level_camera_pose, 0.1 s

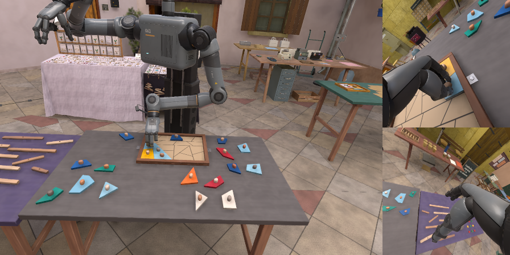R -531 146 925, 0 100 0, -49 0 -87, 96, tips 17 -13 122, 29 106 123, 6 107 125, -13 40 67. L -177 637 942, 0 100 -1, -9 1 100, 14, tips 17 -29 123, 25 -59 125, 6 -60 125, -14 -43 56. Base. Camera 674, 3 49 87, 100 -6 0
R367537481500600500451500413096t500500500i500500500m500500500r500500500 L456659486500600499491501600014t500500500i500500500m500500500r500500500 B500500500

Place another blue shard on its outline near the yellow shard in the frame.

Rr500500501 L457654485500600499493501600027t500505500i501490500m500491500r500501504
